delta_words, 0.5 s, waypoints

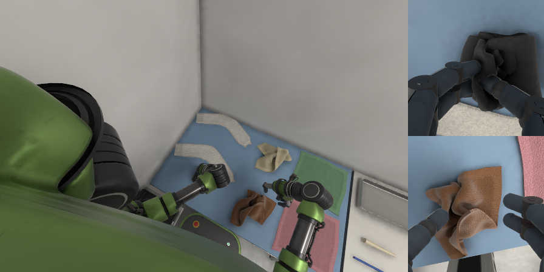R 312 824 169, 0 100 0, 78 0 -63, 58, tips 0 -38 145, 12 37 146, -12 37 146. L 8 911 269, 0 100 0, -72 0 69, 0, tips 0 11 144, 12 -4 146, -12 -5 146. Base. Head 29 60. Camera 1757, 0 86 50, 100 0 0

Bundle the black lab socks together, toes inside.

R right 0 open 1t500500500i500501500m500501500 L right 5 down 9 near 4 cw 1t500470482i500524486m500524486 B500500500
